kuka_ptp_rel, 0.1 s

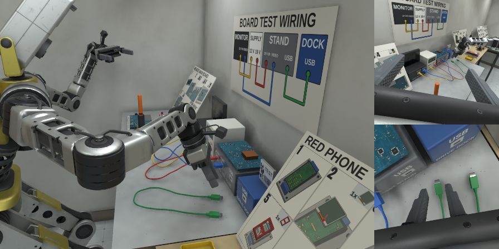R joints 76 70 -77 106 -119 83 72, 487 -403 66, 35 -26 -90, -59 -80 0, 31. L joints 45 45 15 93 -63 91 -40, 443 298 360, 34 -94 -7, -93 -33 -13, 110. Torso joints 280. Base. Camera 87 -961 480, 46 82 -34, 87 -49 0

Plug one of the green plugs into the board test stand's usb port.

R: PTP_REL {A1 -1.31, A2 -0.06, A3 -0.50, A4 -0.22, A5 -0.94, A6 -1.48, A7 0.53}
L: PTP_REL {A1 0.04, A2 -0.01, A3 -0.05, A4 -0.02, A5 -0.02, A6 -0.01, A7 0.00}
